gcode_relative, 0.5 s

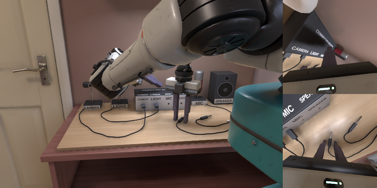R 462 39 26, 0 0 -100, -78 -63 0, 33. L 648 64 126, 18 -81 -56, 57 -38 73, 0. Base. Camera -162 397 369, 91 -27 -32, -29 -96 -1

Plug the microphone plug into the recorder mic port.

T1 G91 G1 X0.2 Y0.1 Z0.6 A0.0 B0.0 C0.0 S0.0
